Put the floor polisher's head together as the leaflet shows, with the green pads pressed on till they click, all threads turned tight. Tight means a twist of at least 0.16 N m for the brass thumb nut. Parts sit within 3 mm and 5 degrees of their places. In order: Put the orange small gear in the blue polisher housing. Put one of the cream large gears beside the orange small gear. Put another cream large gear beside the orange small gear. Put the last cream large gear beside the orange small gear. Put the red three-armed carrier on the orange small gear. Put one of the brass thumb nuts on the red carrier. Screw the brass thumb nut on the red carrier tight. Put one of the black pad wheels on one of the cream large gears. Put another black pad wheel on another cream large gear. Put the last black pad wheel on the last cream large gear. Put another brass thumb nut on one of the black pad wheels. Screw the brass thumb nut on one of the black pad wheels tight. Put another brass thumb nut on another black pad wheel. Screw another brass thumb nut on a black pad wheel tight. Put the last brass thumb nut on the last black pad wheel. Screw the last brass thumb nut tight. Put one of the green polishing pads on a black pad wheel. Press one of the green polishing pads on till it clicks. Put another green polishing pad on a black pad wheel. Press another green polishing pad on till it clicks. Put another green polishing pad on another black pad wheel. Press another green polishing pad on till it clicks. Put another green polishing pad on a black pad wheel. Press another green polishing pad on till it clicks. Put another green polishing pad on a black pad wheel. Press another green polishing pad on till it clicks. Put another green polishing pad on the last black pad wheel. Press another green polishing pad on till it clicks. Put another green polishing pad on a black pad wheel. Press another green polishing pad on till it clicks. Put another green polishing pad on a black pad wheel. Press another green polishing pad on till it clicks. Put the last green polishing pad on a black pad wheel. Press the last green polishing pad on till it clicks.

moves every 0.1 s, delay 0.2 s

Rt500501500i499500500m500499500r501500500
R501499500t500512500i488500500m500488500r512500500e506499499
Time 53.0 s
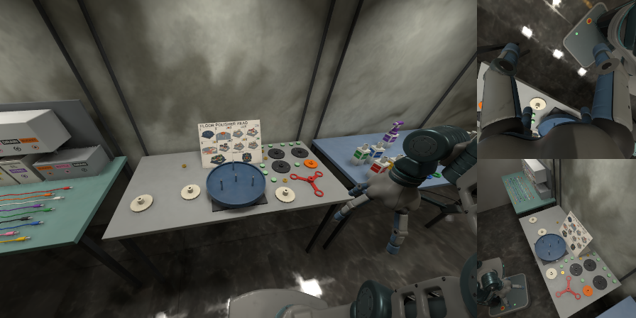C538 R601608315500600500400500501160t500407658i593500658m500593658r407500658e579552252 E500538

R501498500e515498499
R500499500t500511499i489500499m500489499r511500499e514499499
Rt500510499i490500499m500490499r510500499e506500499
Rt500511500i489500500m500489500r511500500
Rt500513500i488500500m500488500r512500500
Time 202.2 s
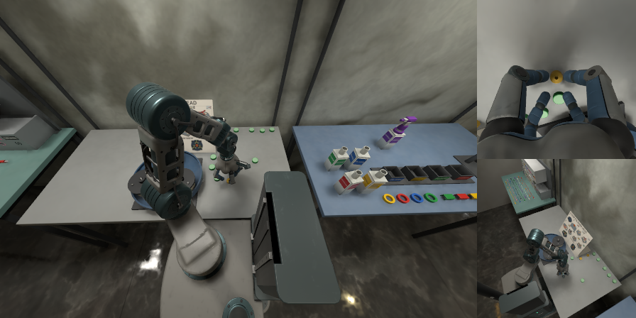C552 R489672354500600500407500464044t500468658i531500658m500532658r469500658e461550320 E410552

R499515500
R500509500
hold
R500501499
Rt500506500i495500500m500494500r505500500
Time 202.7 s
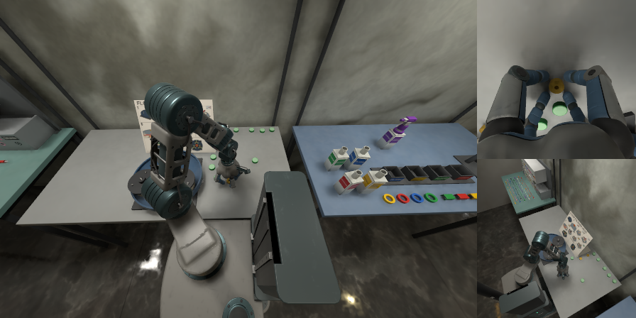C552 R490679354500600500407500464044t500468658i531500658m500532658r469500658e465553325 E410552

hold
Rt500506500i495500500m500494500r505500500
Rt500506500i495500500m500494500r505500500
Rt500506500i495500500m500494500r505500500
Rt500506500i495500500m500494500r505500500
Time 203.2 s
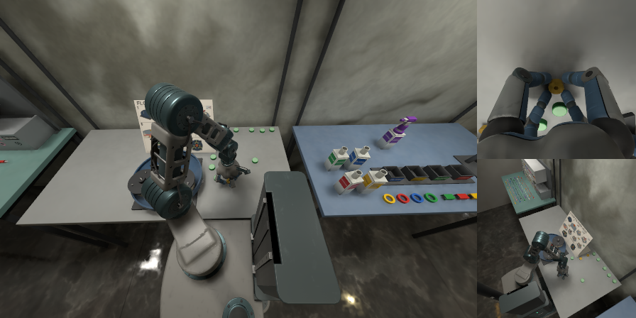C552 R489679354500600500407500464030t500475658i526500658m500525658r474500658e465553325 E410552

Rt500501500i495500500m500499500r505500500
Rt500506497i494500497m500492496r506500497
Rt500515492i480500489m500478488r520500489
Rt500523487i468500480m500466479r532500480
Rt500525485i465500477m500463475r535500477
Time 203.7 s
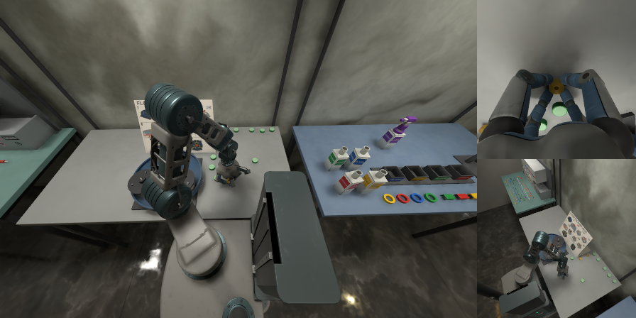C552 R489679354500600500407500464024t500479658i522500657m500522658r478500657e465553325 E410552

Ri466500478m500463476r534500478
Rt500524486
hold
hold
R499490500500499500500
R496479499500496500500
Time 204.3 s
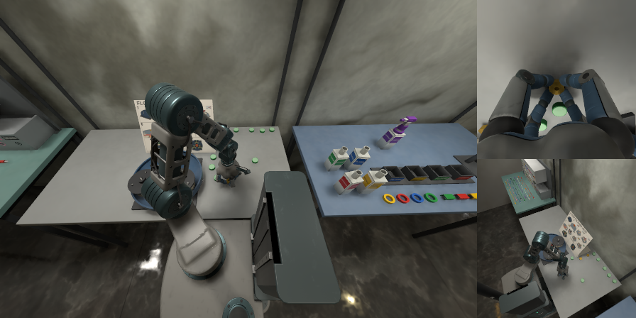C552 R489679354500600500407500464022t500480657i521500657m500522657r479500657e465553325 E410552

R486469497500491500500
R475464495500487500500
R466461493500485500500
R462461492500484500500
R460462492500483500500
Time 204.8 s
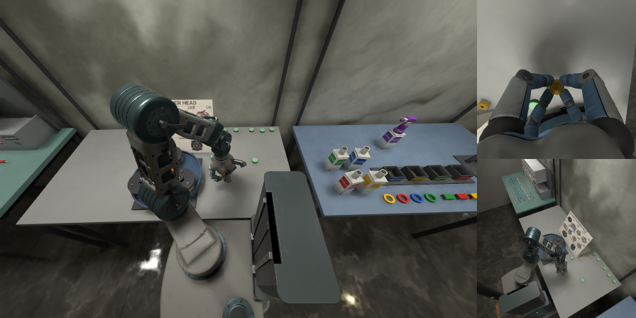C552 R480663352500600500414500448022t500480657i521500657m500522657r479500657e451547310 E410552

R459463491499483501500
R458464491499483501500
R458465491499483500500e478500463
R455470491499483500500e483500466
R452478490500483501500
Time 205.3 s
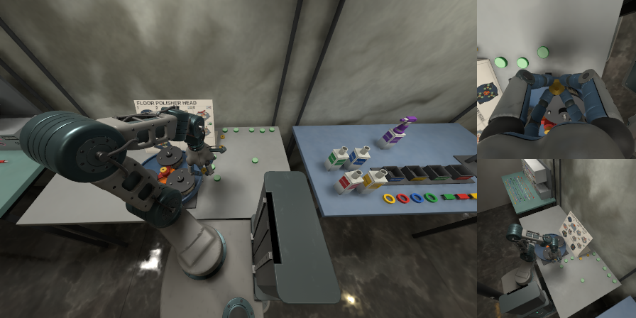C552 R458643347500600500434500425022t500480657i521500657m500522657r479500657e434546287 E410552

R454492491500485501500
R458504492499486500500
R470513494499489500500
R483515497500492501500t500523488
R493510499
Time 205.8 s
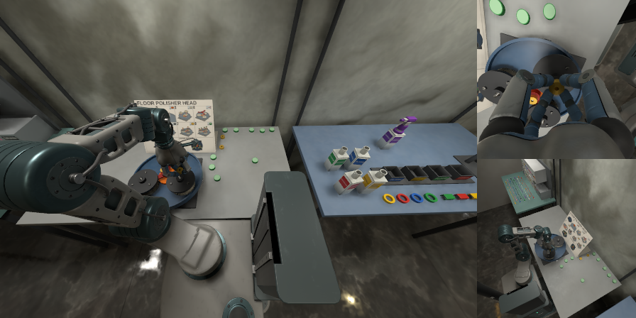C552 R436641343501600500456500410022t500480657i521500657m500522657r479500657e432546278 E410552

hold
hold
hold
R501500500
hold
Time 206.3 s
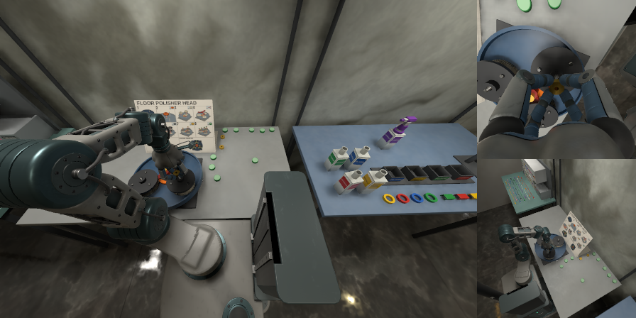C552 R434643343500600500459500409022t500480657i521500657m500521657r479500657e432546278 E410552

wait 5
R500500501
hold
R500500500
hold
R500502500
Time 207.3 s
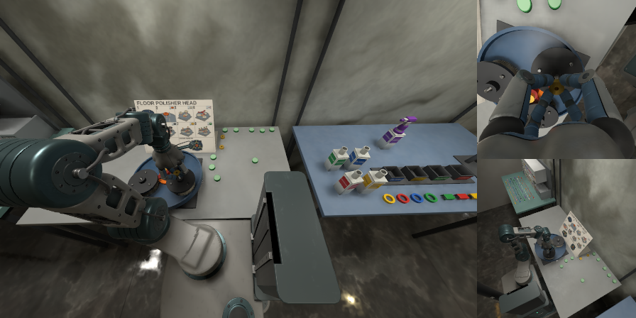C552 R434643343500600500459500409022t500480657i521500657m500521657r479500657e432546279 E410552

R501506501
R501509501
R500510500
R500509500
R500507500
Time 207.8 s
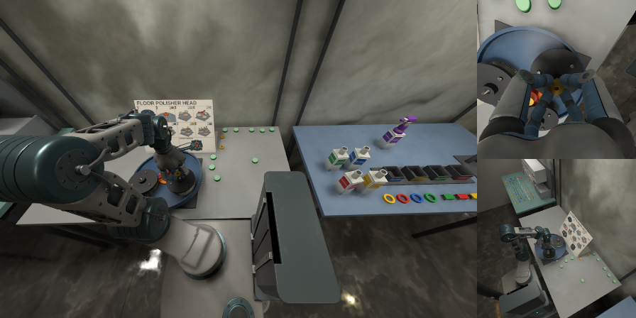C552 R435647343500600500459500409022t500480657i521500657m500521657r479500657e432546281 E410552

R500507499
R500507499
Rt500524486
hold
hold
R500504500
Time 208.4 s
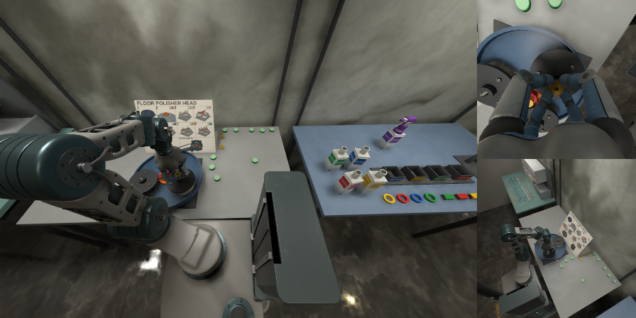C552 R435647343500600500459500409022t500480657i520500657m500521657r479500657e432546281 E410552

R500502500
R501502501
R501502502
R500502502
R498502501
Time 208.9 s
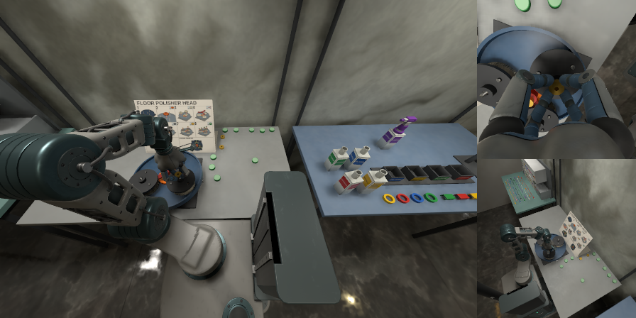C552 R435647344500600500459500409022t500480657i521500657m500521657r479500657e432546282 E410552

R497502500
R497502499
R499502497
R500502496
R501502497
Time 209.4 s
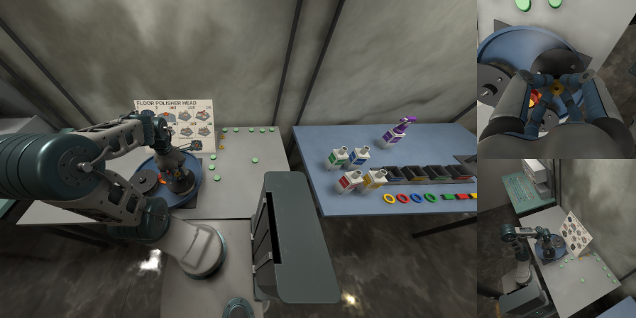C552 R434647343500600500459500409022t500480657i520500657m500521657r479500657e432546281 E410552

R503501499
R503500501
R503500502
R502500503
R501500503
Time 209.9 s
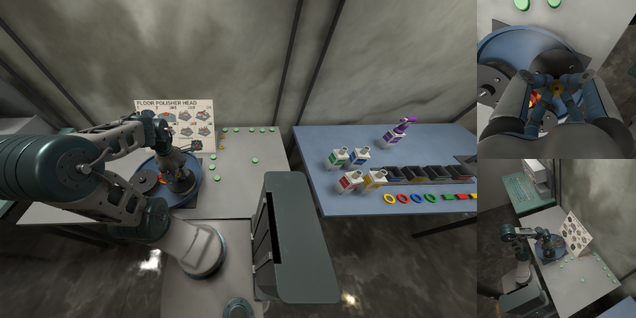C552 R435648343500600500460500408022t500480657i520500657m500521657r479500657e433546281 E410552

R500502502
R499504501
R500504500
hold
hold
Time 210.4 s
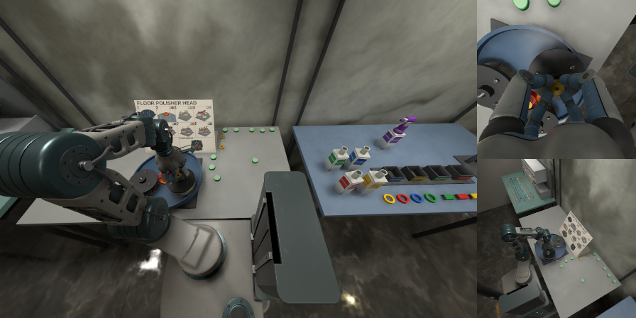C552 R435649343500600500459500409022t500480657i520500657m500521657r479500657e432546282 E410552

R501501501500525500500
R501501501500550500500
R501501500500560499500
R501501500500561499500
R501501500500562500500
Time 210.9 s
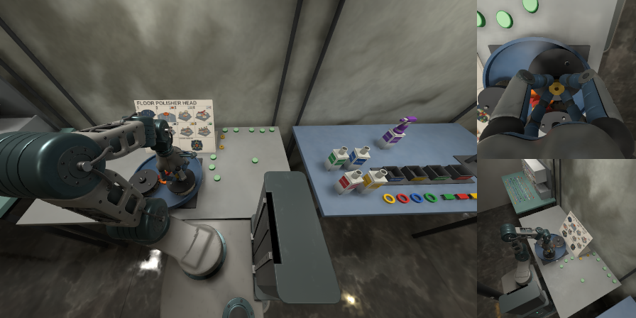C552 R435649343500600500417500444022t500480657i521500657m500521657r479500657e432546282 E410552

R501501500500562500500
R501501500500562499500
R500501499500562499500
R500501499500562500500
R500501500500562500500
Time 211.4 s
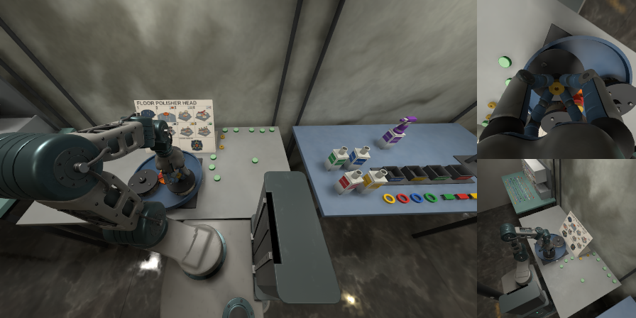C552 R435649343500600500414500551022t500480657i521500657m500521657r479500657e431546281 E410552

R500501500499562500500
R500501500499562500500
R499501500500562500500
R499501500500562500500
R499501500500561500500
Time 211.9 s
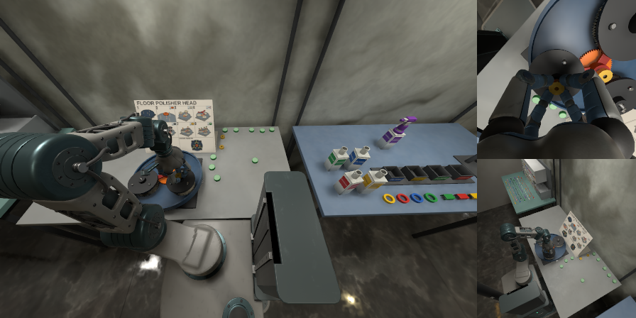C552 R434649342500600500509500600022t500480657i521500657m500521657r479500657e431546281 E410552

R499501500500561500500
R499501500500562500500
R499501501500562500500
R499501501500562500500
R500501501500561500500
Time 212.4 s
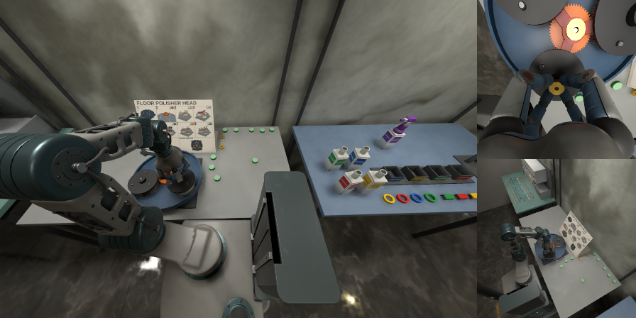C552 R434649343501600500594499535022t500480657i520500657m500521657r479500657e430546281 E410552

R500501501500561501500
R500502501500562501500t500518490i474500484m500471483r526500484
R500502501500562500500t500506498i491500496m500490496r509500496
R500501501500553500500t500499500i501500500m500501500r499500500
R500501501500512500500t500497500i503500500m500503500r497500500
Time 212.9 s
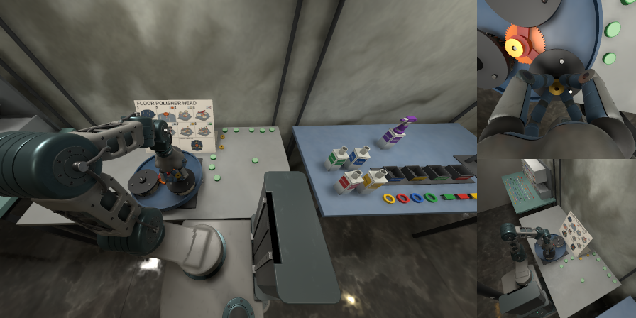C552 R434649343500600500573500431023t500480657i521500657m500522657r479500657e430546282 E410552

R499502500500467500500t500495500i505500500m500505500r495500500
R499502500500444500500t500492500i508500500m500507499r492500500
R500500500500439500500t500493500i507500500m500506499
R501499500500439500500t500496500i504500500m500503500r497500500
R501500499500439500500
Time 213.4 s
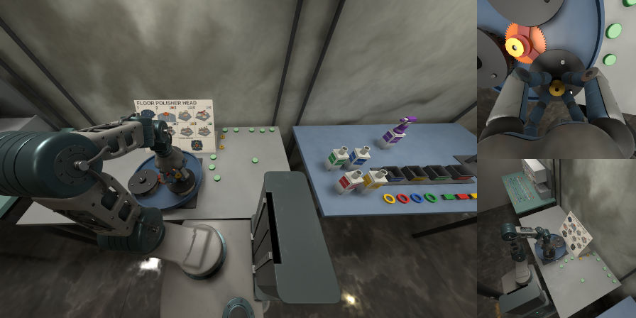C552 R434649343500600500596500472039t500471657i529500657m500529657r471500657e431546282 E410552

R500500499500439501500
R500500500500439501500
R500500501500439500500
R500500500500439500500
R500500500500440500500
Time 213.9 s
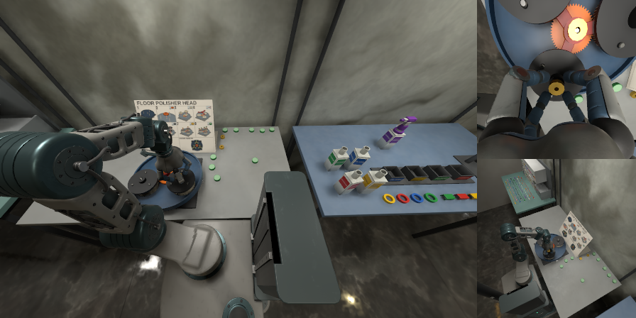C552 R434649343500600500567500574041t500470657i530500657m500530658r470500657e431546282 E410552

R501500500500440500500
R500500500500439500500
R500500500500439500500
R500500500500439500500
R500500500500439500500
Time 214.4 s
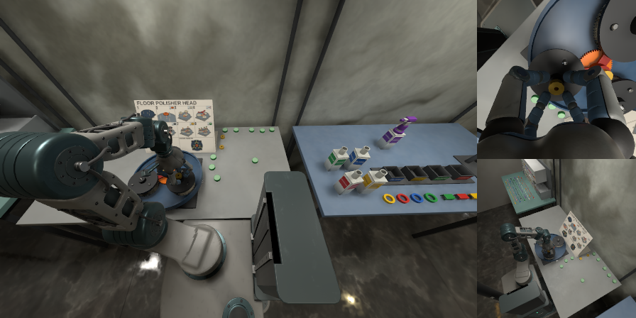C552 R434649343500600500462500593041t500470657i530500657m500530658r470500657e431546282 E410552

R500500500500439500500e497500501
R500500500500439500500
R500500499500439500500
R500500501500440500500
R500500500500440500500
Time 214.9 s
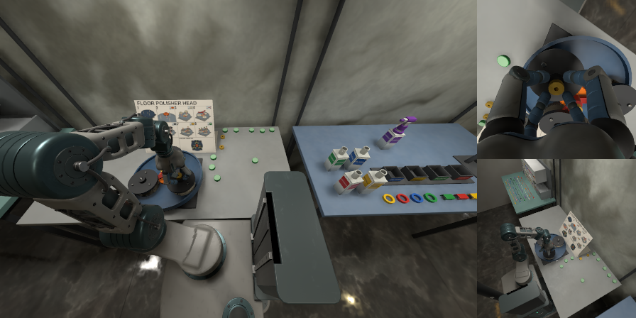C552 R435649343499600500400499506041t500470657i530500657m500530658r470500657e431546282 E410552

R499500499500439500500t500504500i496500500m500495500r504500500
R500500500501439500500
R501500501501443500500t500505500m500495500r504500500
R500500500500464500500t500505500i496500500m500495500r504500500
R500500499500487500500t500505500i496500500m500495500r504500500
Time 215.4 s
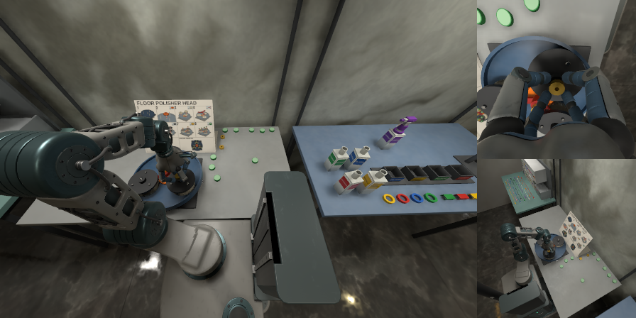C552 R434649343500600500449500414033t500474657i527500657m500526658r473500657e431546282 E410552

R500500500500498500500t500505500m500495500r504500500
Rt500499500i496500500m500499499r504500500
R500500500500505500500i496500500m500500499r504500500
R500500500500525500500t500506497i494500497m500491496r506500497
R500500500500547500500t500516493i481500490m500477489r520500489
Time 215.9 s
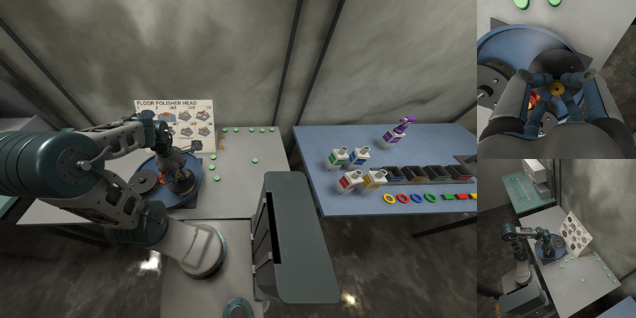C552 R434649343500600500458500409028t500477658i523500658m500524658r477500658e432546282 E410552

R500500500500559500500t500523488i469500481m500466480r532500480
R500499500500561500500t500524487i466500478m500463477r534500478
R500499500500561500500
R500499500500561500500
R500499500499561500500
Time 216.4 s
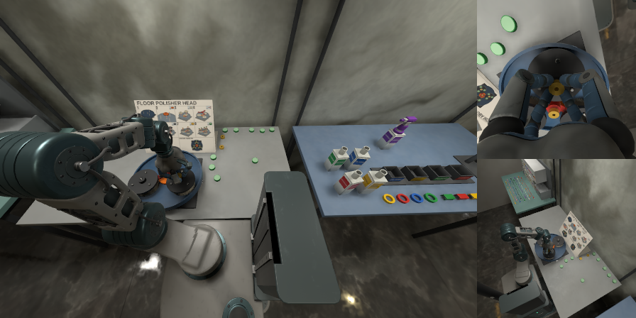C552 R434650343500600500401500487022t500480657i521500656m500521657r479500657e431546282 E410552

R500499500499561500500m500464476
R500499500500561500500
R500499500500561499500
R500499500500561500500
R500499500500561500500
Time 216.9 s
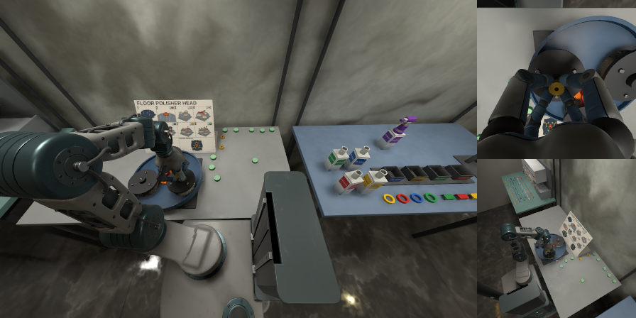C552 R434650343500600500445500584022t500479657i521500656m500521657r479500657e431546282 E410552

R500499500500561500500
R500499501500561500500
R500499501500561500500
R500499500500561500500
R500499500500561500500
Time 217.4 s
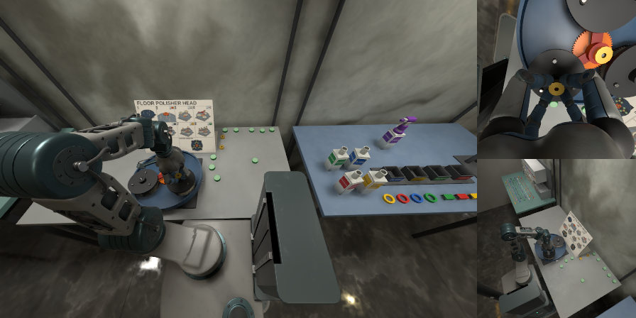C552 R434650343500600500552500586022t500479657i521500656m500521657r479500657e431546282 E410552

R500499501500561500500
R500499501500561500500
R500499500500561500500
R500499500501561500500
R500499500501561500500t500518490i475500485m500472483r526500485
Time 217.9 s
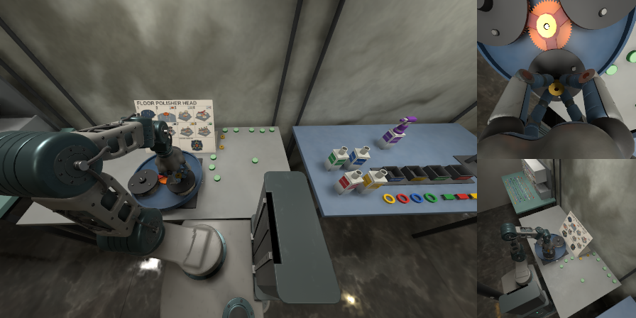C552 R434650343500600499600500491022t500480657i521500656m500521657r479500657e430546282 E410552

R500499500500561500500t500506497i491500496m500490495r509500496
R500499500500553500500t500499500i501500500m500501500r499500500
R500500500500511500500t500497500i503500500m500503500r497500500
R500500500500466500500t500495500i505500500m500505500r495500500
R500500500500443500500t500493500i507500500m500508500r493500500
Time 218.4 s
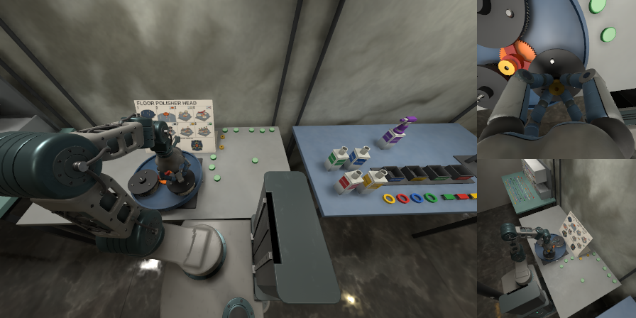C552 R434650343500600500560500420027t500477657i523500657m500523658r477500657e430546282 E410552

R500500500500439500500r493500500
R500500500500439500500m500504500r496500501
R500500500500439500500r499500500
R500500500500439500500
R500500500500439500500
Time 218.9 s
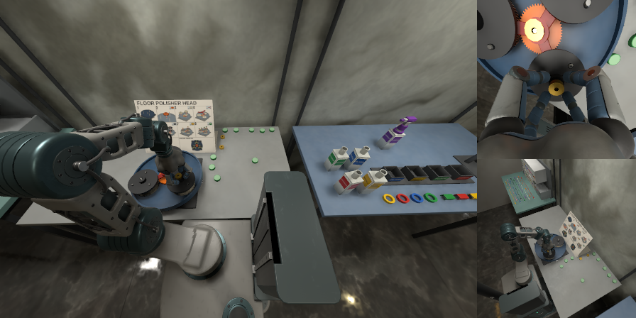C552 R434650343500600500599500516041t500470657i530500657m500530658r470500658e431546282 E410552

R500500500499439500500
R500500500499439500500
R500500500500440500500
R500500500500440500500
R500500500500439500500
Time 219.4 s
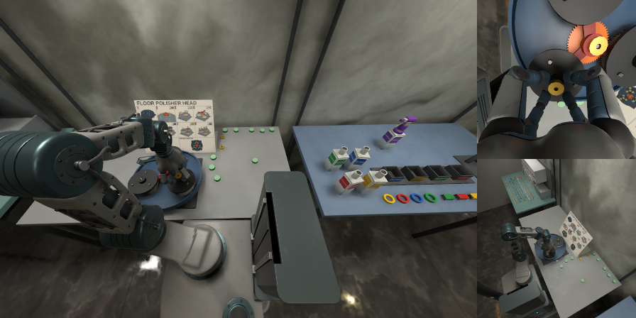C552 R434650343500600500528500596041t500470657i530500657m500530658r470500657e431546282 E410552

R501500500500439500500
R500500500500439500500
R500500500500439500500
R500500500500439500500
R500499500500439500500
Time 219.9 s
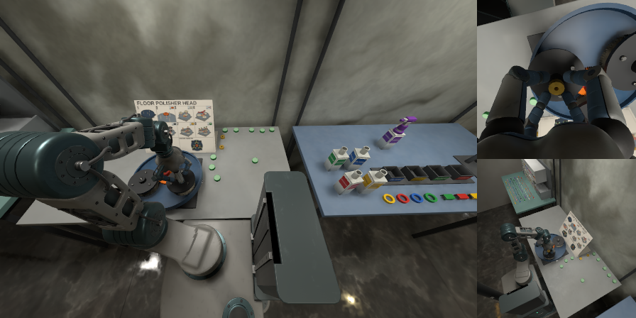C552 R434650343500600500426500567041t500470657i530500657m500530658r470500657e431546282 E410552

R500499500500439500500e498500500
R500500500500439500500
R500500499500440500500
R500500500500440500500t500504500i496500500m500495500r504500500
R500500500500439500500
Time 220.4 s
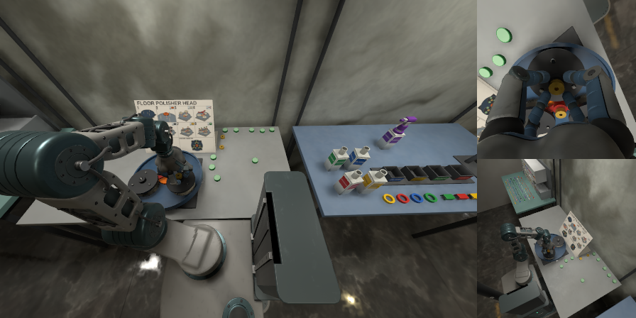C552 R435650343499600500407499463041t500470657i530500657m500530658r470500657e431546282 E410552

R500500500501443500500m500495500r504500500
R500500500501464500500t500504500i496500500m500495499r504500500
Rt500504500i496500500m500495500r504500500
R500500500500498500500t500504500i496500500m500495500r504500500
Rt500504500i496500500m500498500r504500500
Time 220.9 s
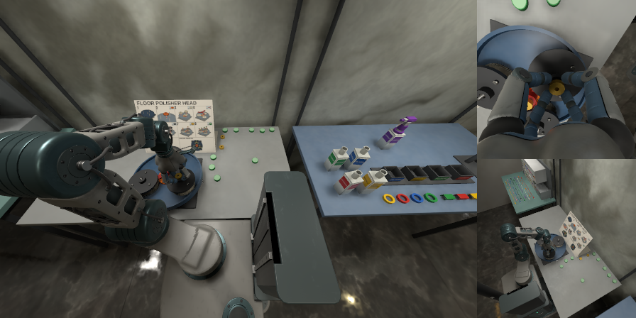C552 R434650343500600500460500409028t500476657i525500657m500524657r476500657e432546282 E410552

Rt500499500i499500500m500501499r505500500
R500500500500505500500t500507496i488500494m500486493r513500494
R500500500500525500500t500516491i475500486m500472484r525500485
R500500500500547500500t500518491i473500485m500471484r527500484
R500500500500559500500t500516492
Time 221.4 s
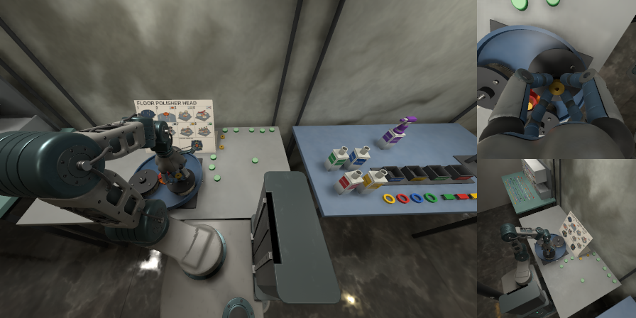C552 R434650343500600500447500415023t500479656i522500657m500521657r479500657e432546282 E410552

R500499500499561500500t500518490i471500482m500470482r528500482
R500499500499561500500t500520489i468500480m500467479r531500479
R500500500500561499500t500521488i467500479m500466478r533500478
R500499500500561499500
R500499500500561500500
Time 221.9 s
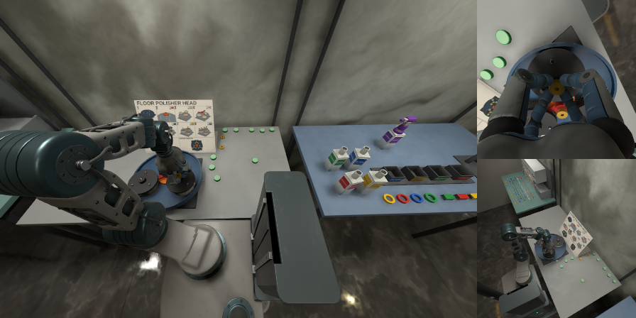C552 R434650343500600500400500509022t500479656i521500656m500521657r480500657e431546282 E410552

R500499500500561500500
R500499500500561500500
R500499500500561500500
R500499500500561500500
R499499500500561500500
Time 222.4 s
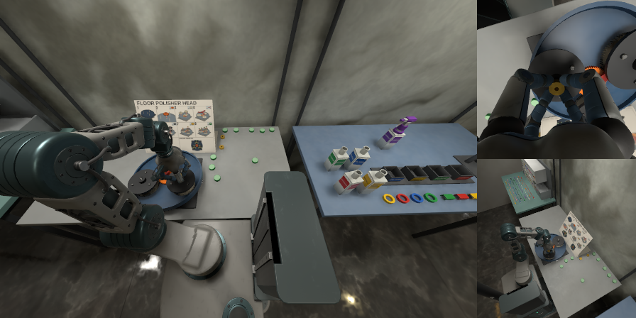C552 R435650343500600500465500594022t500479656i521500656m500521657r480500657e431546282 E410552

R499499500500561500500
R500499501500561500500
R500499501500561500500
R500499501500561500500
R500499501500561500500
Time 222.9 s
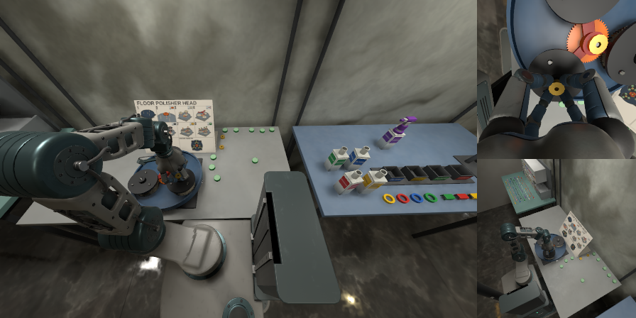C552 R435650343501600500570500572022t500479656i521500656m500521657r480500657e431546282 E410552

R500499501500561500500
R500499501500561500500
R500499501501561500500
R500499501501561500500t500516492i474500485m500473485r526500484
R500499501500561500500t500505498i491500496m500490496r509500496
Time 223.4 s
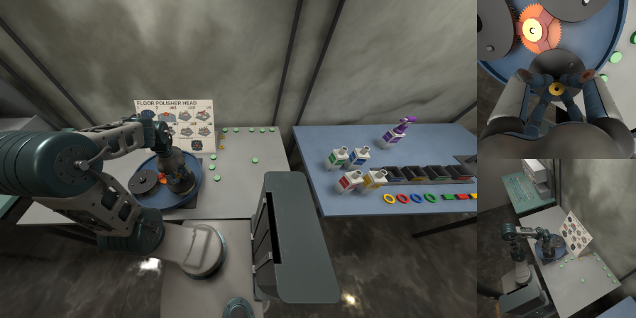C552 R434650343500600500595500469022t500479656i521500656m500521657r480500657e430546282 E410552

R500499501500552500500t500499500i501500500m500501500r499500500
R500500500500511500500t500497500i503500500m500503500r497500500
R500500500500466500500t500495500i505500500m500504500r496500500
R500500500500444500500t500493501i506500500m500507500r492500500
R501500500500439500500m500507500r492500500
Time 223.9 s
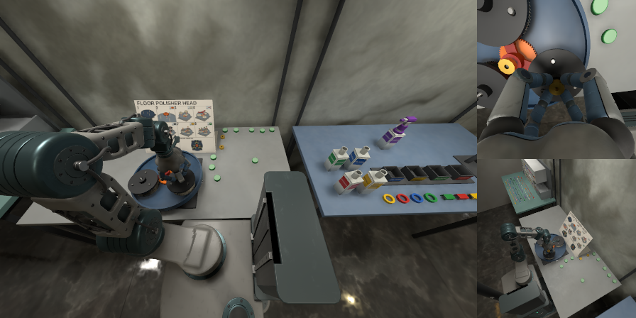C552 R434650343500600500574500433029t500476656i525500657m500525657r476500657e430546282 E410552

R500500500500439500500m500504500r495500500
R500500500500439500500r499500500
R500500499500439500500
R500500499500439501500
R500500500500439500500
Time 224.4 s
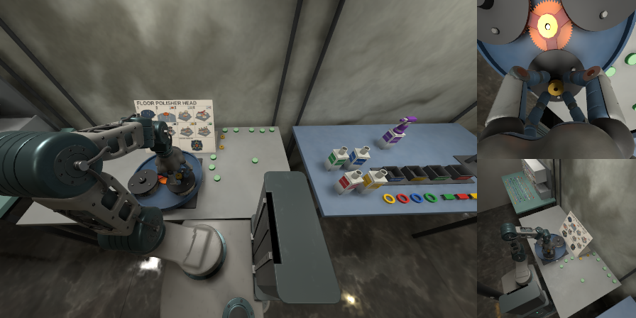C552 R434650343501600500593499538041t500471657i529500657m500530657r470500657e431546282 E410552

R500500501500439500500
R500500500499439500500
R500500500499439500500
R500500500500440500500
R500500500500440500500
